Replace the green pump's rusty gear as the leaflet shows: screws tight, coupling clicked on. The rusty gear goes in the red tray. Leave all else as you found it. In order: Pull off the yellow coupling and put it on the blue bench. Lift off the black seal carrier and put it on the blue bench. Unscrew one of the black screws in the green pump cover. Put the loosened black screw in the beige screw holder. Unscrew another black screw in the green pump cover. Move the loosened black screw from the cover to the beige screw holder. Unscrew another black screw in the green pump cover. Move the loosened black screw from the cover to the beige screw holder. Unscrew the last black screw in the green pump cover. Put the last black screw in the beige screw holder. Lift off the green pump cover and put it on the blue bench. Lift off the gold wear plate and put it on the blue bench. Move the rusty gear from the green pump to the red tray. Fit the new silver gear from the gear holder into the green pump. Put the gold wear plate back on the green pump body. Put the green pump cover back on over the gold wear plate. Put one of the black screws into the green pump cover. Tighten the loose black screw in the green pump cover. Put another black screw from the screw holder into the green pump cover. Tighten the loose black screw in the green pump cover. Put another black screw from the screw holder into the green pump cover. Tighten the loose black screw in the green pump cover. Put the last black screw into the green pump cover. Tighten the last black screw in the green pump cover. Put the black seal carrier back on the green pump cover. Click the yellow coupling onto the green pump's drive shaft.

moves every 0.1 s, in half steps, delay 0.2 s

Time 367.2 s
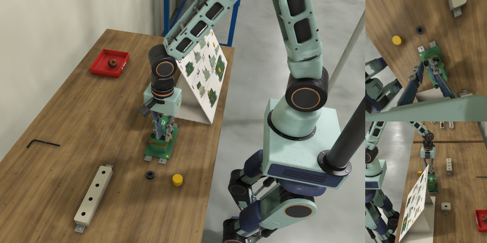C546 R493678410500600500401500515019e555548424

R500500500500394500500
R500500500502396501500
R500500500502398501500
R500500500500400500500
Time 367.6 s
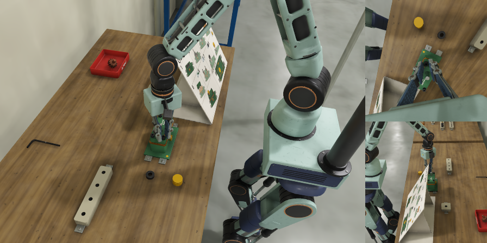C546 R493678410500600500428500431019e555549430

R498500499500432500500
R500500500500474500500
hold
hold
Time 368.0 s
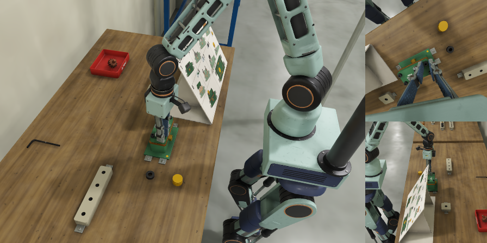C546 R493678410500600500461500408019e554550434

R500500500500500500481
hold
hold
hold
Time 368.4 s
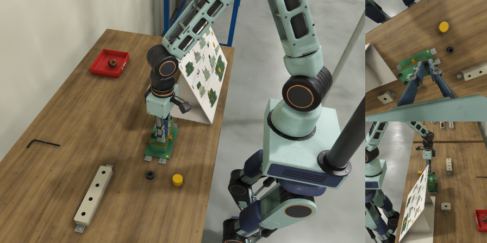C546 R493678410500600500461500408011e554550434

hold
R498500499
R498500499500504500500
R498500499500536500500
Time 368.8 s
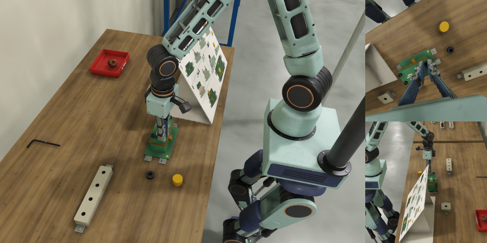C546 R493678410500600500461500408011e554550434

R498500499498578499500
R498500499497600501500
R500500500500606500500
R500500500500604500500
